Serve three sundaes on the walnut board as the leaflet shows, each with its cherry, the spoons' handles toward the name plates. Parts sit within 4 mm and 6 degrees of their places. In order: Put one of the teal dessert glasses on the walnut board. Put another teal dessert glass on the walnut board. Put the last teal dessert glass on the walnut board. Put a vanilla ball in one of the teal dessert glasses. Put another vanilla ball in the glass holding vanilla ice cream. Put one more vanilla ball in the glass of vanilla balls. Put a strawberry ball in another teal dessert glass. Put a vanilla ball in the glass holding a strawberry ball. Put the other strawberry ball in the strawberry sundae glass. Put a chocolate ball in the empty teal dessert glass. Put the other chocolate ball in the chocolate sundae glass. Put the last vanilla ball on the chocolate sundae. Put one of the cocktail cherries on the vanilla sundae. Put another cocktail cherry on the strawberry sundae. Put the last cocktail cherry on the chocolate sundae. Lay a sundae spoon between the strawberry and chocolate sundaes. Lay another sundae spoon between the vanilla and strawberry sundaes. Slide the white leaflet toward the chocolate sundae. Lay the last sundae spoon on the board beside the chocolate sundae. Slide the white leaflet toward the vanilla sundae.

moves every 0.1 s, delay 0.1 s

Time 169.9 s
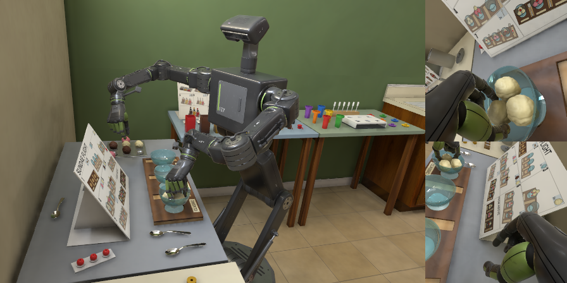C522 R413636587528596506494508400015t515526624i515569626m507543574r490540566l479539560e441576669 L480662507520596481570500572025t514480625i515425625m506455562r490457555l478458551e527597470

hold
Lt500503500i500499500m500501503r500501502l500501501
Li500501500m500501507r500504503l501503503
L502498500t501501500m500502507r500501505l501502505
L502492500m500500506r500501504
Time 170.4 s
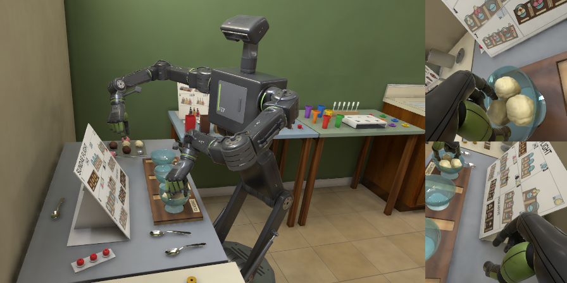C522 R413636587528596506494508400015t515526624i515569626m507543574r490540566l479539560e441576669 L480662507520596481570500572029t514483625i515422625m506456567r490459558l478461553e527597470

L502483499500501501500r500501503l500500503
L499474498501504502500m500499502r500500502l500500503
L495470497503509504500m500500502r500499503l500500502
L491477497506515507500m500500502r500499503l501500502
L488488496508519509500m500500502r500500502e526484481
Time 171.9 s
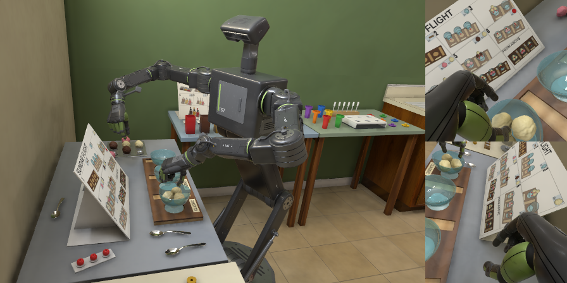C522 R413636587528596506494508400015t515526624i515569626m507543574r490540566l479539560e441577669 L472649512488597521599514492029t515484625i515423625m506456574r490460566l479461560e559584454

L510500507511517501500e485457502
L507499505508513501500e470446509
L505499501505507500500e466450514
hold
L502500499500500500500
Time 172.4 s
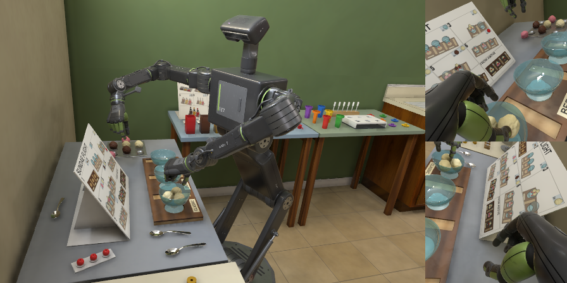C522 R413636587528596506494508400015t515526624i515569626m507543574r490540566l479539560e441577669 L476649515494593537594518471029t515484625i515423625m506456574r490460566l479461560e551563457

hold
hold
hold
hold
hold
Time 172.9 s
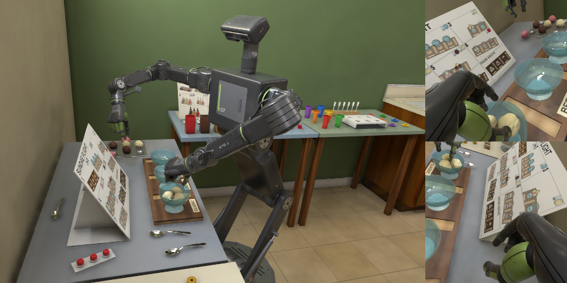C522 R413636587527596506494508400015t515526624i515569626m507543574r490540566l479539560e441577669 L476649515494593537594518470029t515484625i515423625m506456574r490460566l479461560e550562457

L501499502
hold
hold
hold
L501509500500501500500i500499500
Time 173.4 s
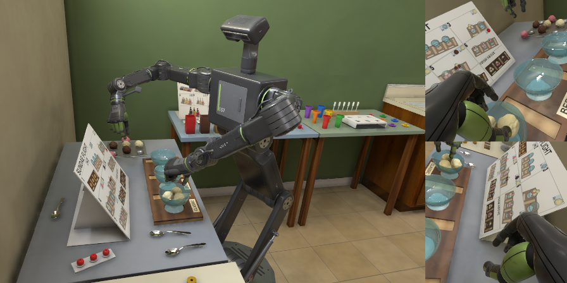C522 R413636587528596506494508400015t515526624i515569626m507543574r490540566l479539560e441577669 L476649516494593537594518470029t515484625i515423625m506456574r490460566l479461560e551563457

L501519500500502501500
L502524501
L502522500
L502518499500500500500
L502512499
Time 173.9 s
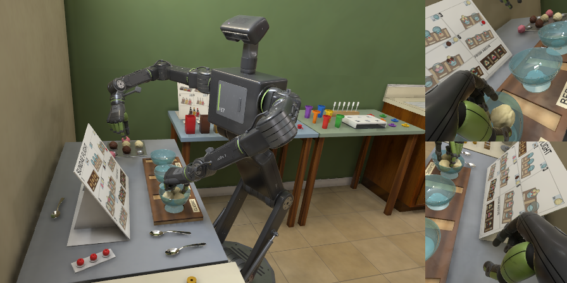C522 R413636587528596506494508400015t515526624i515569626m507543574r490540566l479539560e441577669 L476659516494593537593519469030t515484625i515422625m506456574r490460566l479461560e549571456

hold
L501501500
hold
hold
hold
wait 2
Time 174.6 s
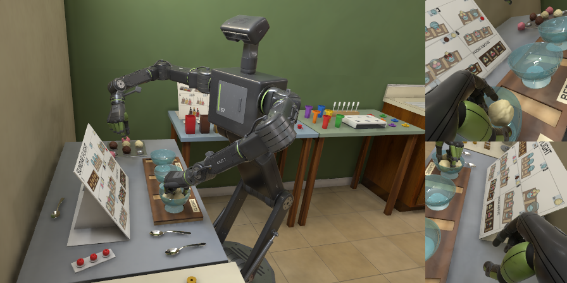C522 R413636587528596506494508400015t515526624i515569626m507543574r490540566l479539560e441577669 L476662516494593537593518469030t515484625i515423625m506456574r490460566l479461560e549574456

L502498500
hold
L501499500
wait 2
Lt500495500i500505500
hold
